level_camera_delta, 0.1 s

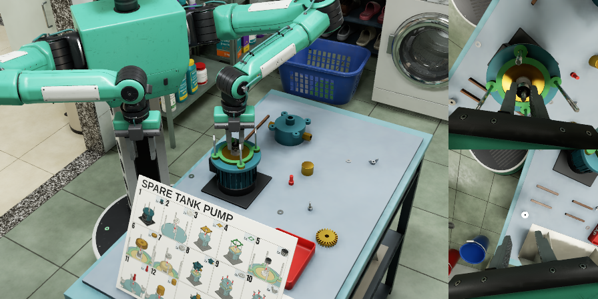R -244 864 1099, 0 100 0, 100 0 -1, 42. L -6 955 1246, 0 100 0, 100 0 -3, 22. Base. Camera 1123, -2 61 79, 100 4 0

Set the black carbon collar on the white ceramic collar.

R500500500500500500500 L500509500500500500491 B500500500
